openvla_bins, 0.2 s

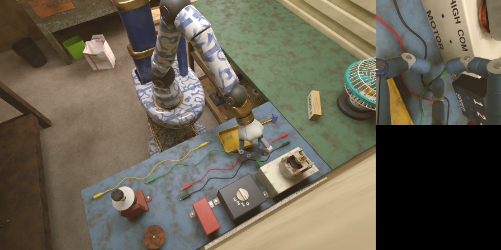R 270 107 747, 45 81 38, -45 57 -68, 24, tips 0 -20 133, 17 10 132, -17 10 132. Base. Camera 775, -7 -50 -86

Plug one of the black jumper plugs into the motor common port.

134 122 129 141 105 117 46 128 128 128 128 128 128 128 128 128 128 128 128
